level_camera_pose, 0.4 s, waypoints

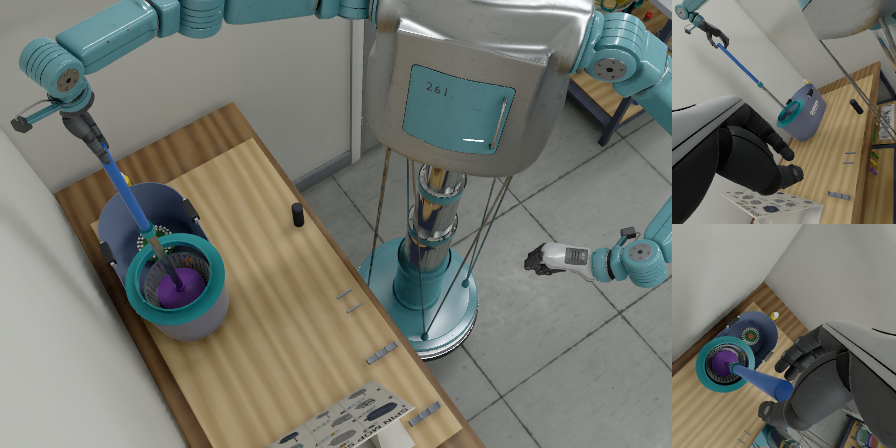R -429 998 664, 32 88 -36, -47 47 75, 38, tips 15 20 124, 22 73 125, 4 74 125. L 388 1291 562, -32 94 9, 91 34 -23, 2, tips 15 -34 124, 16 -59 125, 6 -44 74. Base. Camera 1775, -1 89 46, 100 2 0
R393750416532588464453547575038t500500500i500500500m500500500 L597823391468594509591534477002t500500500i500500500m500500500 B500500500

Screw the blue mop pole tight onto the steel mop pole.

R393750415547588503412547507038t500499500
